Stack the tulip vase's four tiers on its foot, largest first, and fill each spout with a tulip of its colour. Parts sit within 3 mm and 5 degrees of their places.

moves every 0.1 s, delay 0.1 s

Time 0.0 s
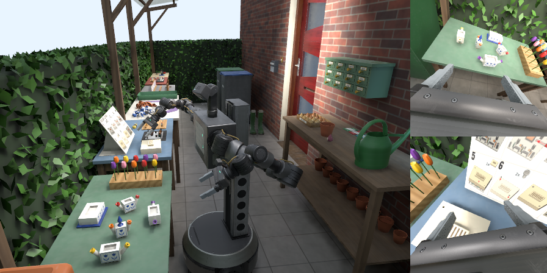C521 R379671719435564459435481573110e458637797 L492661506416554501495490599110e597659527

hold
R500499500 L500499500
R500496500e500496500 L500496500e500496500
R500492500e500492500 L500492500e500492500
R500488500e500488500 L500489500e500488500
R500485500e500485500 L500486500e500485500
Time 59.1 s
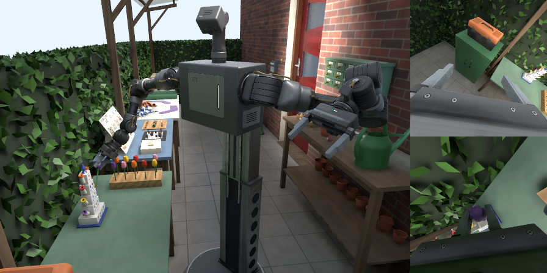C521 R342676589442566452527570566029e400575648 L565571409425554461448490585110e648568478

R501506492499499500500
R500506493
R500507493
R500507491
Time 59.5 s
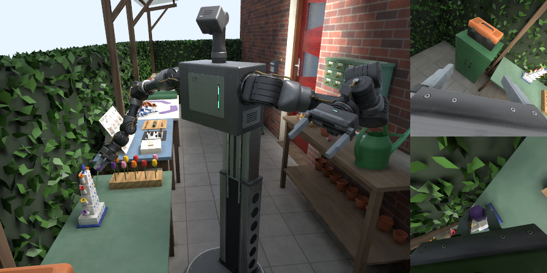C521 R342678586443566451526571565029e401578647 L565571409425554461448490585110e648568478

R501510489
R500511487
R501512486
R500510488
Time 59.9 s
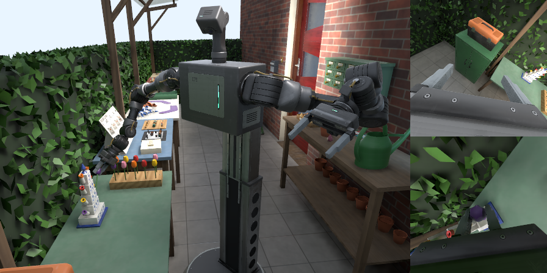C521 R343682582443566451526571565029e401582645 L565571409425554461448490585110e648568478

R501507492
hold
hold
hold
R500500500500500500520
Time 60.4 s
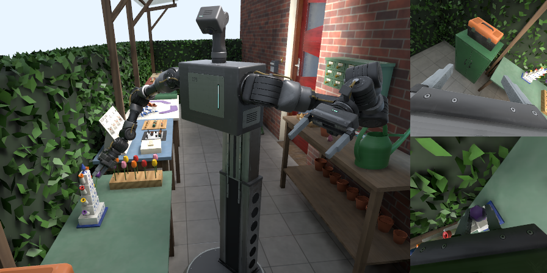C521 R343684579443566451526571565029e401586643 L565571409425554461448490585110e648568478

hold
hold
hold
hold
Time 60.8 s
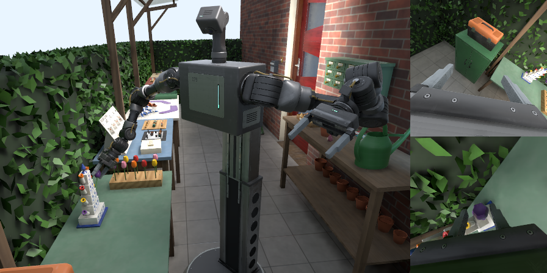C521 R343684579443566451526571565049e401586643 L565571409425554461448490585110e648568478

hold
R505496504
R512487510
R520479518502500500500
R525473526504499500500
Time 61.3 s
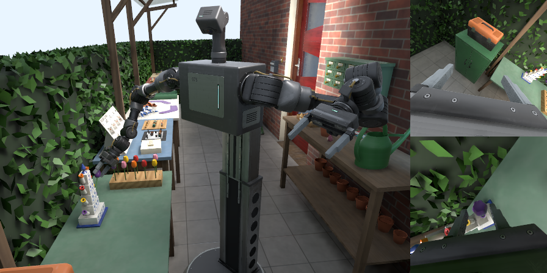C521 R346681582443566451526571565049e401584645 L565571409425554461448490585110e648568478

R526474532509498500500
R524478537514497500500
R522484539518497500500
R520489539519496500500
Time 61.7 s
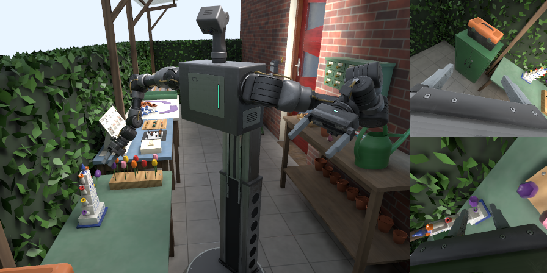C521 R355672595444572460524561576049e401567650 L565571409425554461448490585110e648568478

R520491540519496500500
R520492541519496500500
R520493540519497500500
R521496540519497500500
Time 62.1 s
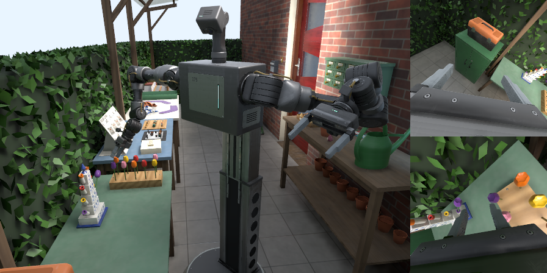C521 R363668611445580477519539590049e400554651 L565571409425554461448490585110e648568478

R521501540519496499500
R520507541520496499500
R517518539519497500500
R513530535516497500500
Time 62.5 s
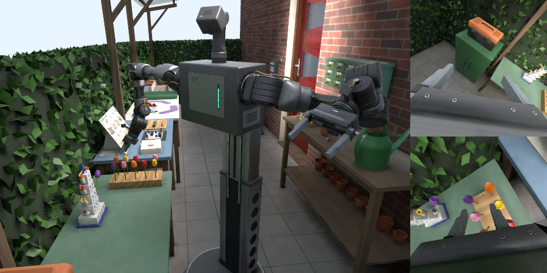C521 R371669627446584496514514598049e399549651 L565571409425554461448490585110e648568478

R505538527512498500500
R495538516507499500500
R488533506
R487527502
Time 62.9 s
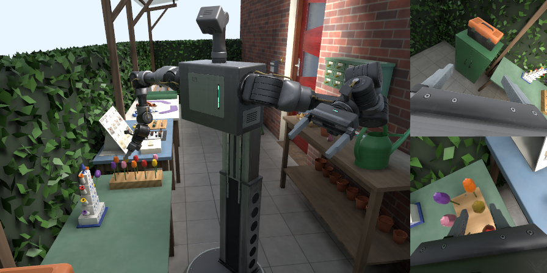C521 R371683637445583506512500599049e402562653 L565571409425554461448490585110e648568478

R491518500
R495509500
hold
hold
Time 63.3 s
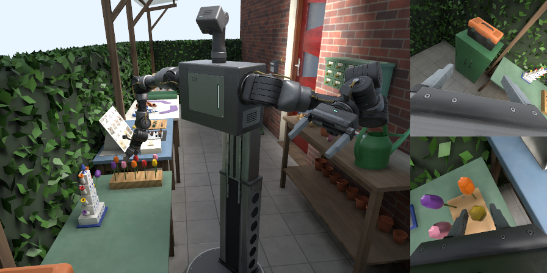C521 R368690637445583506512500599049e403569652 L565571409425554461448490585110e648568478

hold
R500499500500500500460
R500499500500500500460
R500500500500500500460
R501500500500500500469
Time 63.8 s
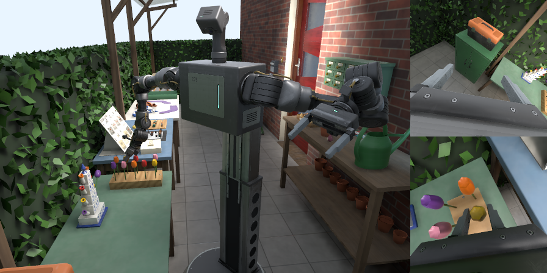C521 R368690637445583506512500599031e403569652 L565571409425554461448490585110e648568478

R501498500
R500487500
R499473500
R499460500
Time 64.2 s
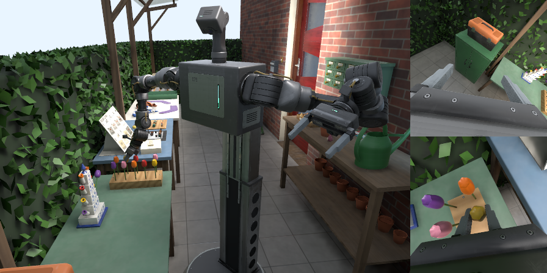C521 R368688637445583506512500599029e403568652 L565571409425554461448490585110e648568478

R499454498
R496448495499501500500
R492446492497502500500
R488446489496503500500e498445492
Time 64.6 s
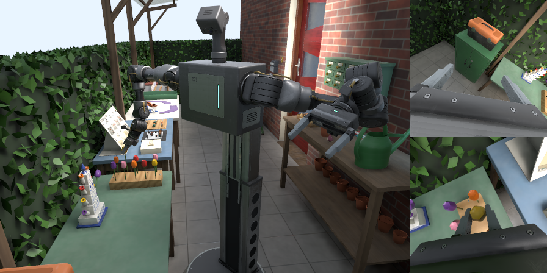C521 R367671636445583506512500599029e399550651 L565571409425554461448490585110e648568478

R485447486495504500500
R484448483494505500500
R483449480493505500500
R482452475492506500500
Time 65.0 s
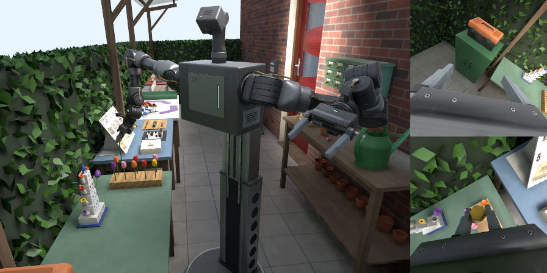C521 R362650631445584504517507598029e399529648 L565571409425554461448490585110e648568478

R481459469490507499500
R480475462487508498500
R480492457485509498500
R482512455484509498500
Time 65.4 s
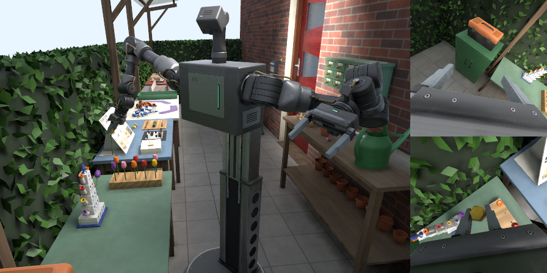C521 R355633619446584498527520594029e401515643 L566571409425554461448490585110e648568478

R484526454483508497500
R485533454483507497500
R485533454483506497500
R486531454484505496500
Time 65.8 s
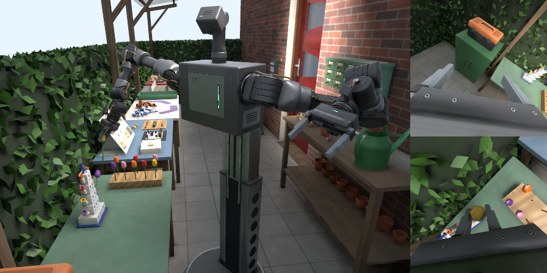C521 R349641601449585485538538584029e398530646 L565571409425554461448490585110e648568478

R487529456485503496500
R490524465490502497500
R494519476494501498500
R498511488
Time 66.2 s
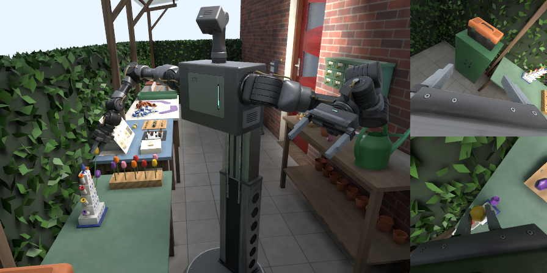C521 R344653584453583471545551573029e397554649 L565571409425554461448490585110e648568478

hold
hold
hold
R500500500
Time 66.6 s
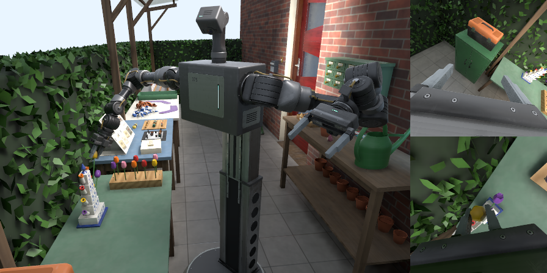C521 R344656581454583470546552572029e397559648 L565571409425554461448490585110e648568478

hold
R500503498499500500500
R500505496
R500507494
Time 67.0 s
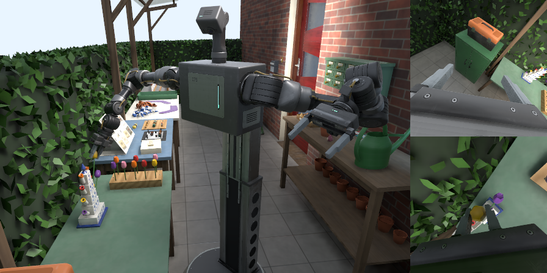C521 R344656580454583469546552572029e397560648 L565571409425554461448490585110e648568478

R500507493
R500509494
R501510493
R501512491
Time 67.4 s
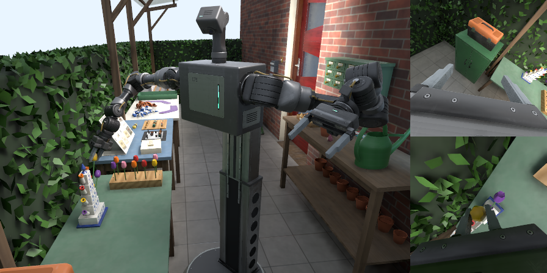C521 R344659578454583469546552572029e398565648 L565571409425554461448490585110e648568478

R500513489
R500514489
R501513490
R501509494
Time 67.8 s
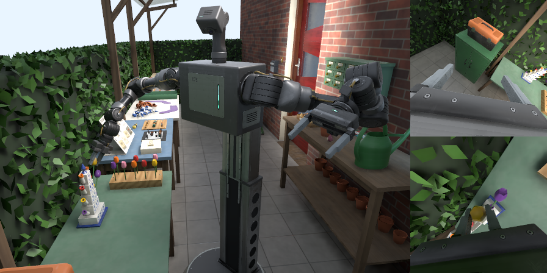C521 R344664574454583469546552572029e398573646 L565571409425554461448490585110e648568478

hold
hold
R500501499500499500521
hold
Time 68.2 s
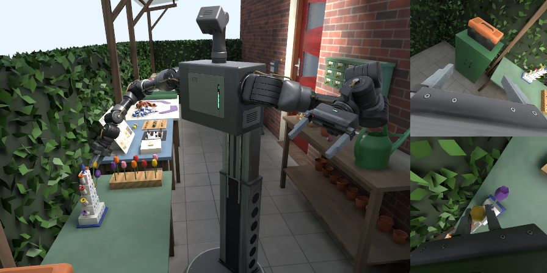C521 R344666573453583469546553572029e399576645 L565571409425554461448490585110e648568478

hold
hold
R500499500
hold
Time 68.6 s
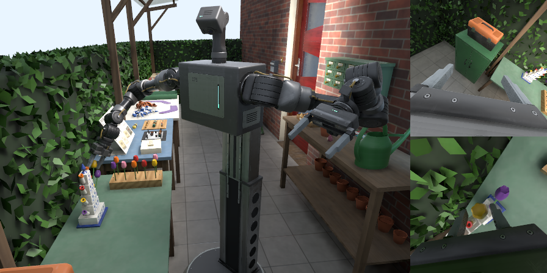C521 R344667573454583469545553572050e399576645 L565571409425554461448490585110e648568478

R501497501
R507489504
R513479509
R519475515501500500500
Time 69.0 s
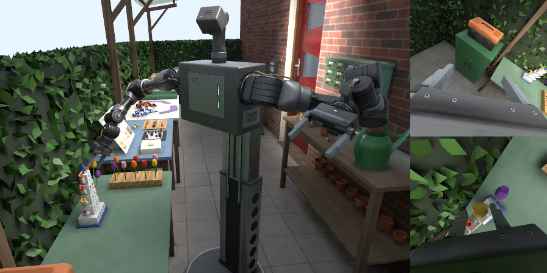C521 R345665573454583469545553572050e398574646 L565571409425554461448490585110e648568478

R523480521504500500500
R528493531508499501500
R532505541512497501500
R534514547514497501500
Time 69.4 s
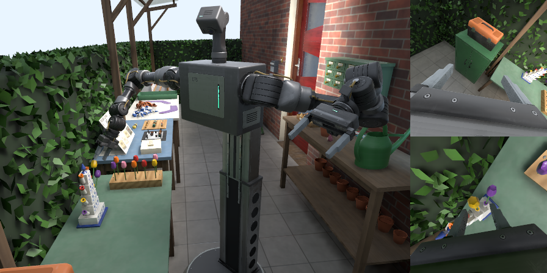C521 R354658581453584473544549575050e398558649 L565571409425554461448490585110e648568478

R534517549515497502500
R534518549516497502500
R534517549516496501500
R534517548516497501500
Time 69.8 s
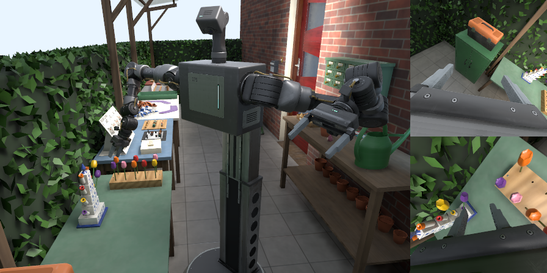C521 R367664601451587488540534585050e397550649 L565571409425554461448490585110e648568478

R534517548515497502500
R534517548515497502500
R532517548515497502500
R528522546515497501500
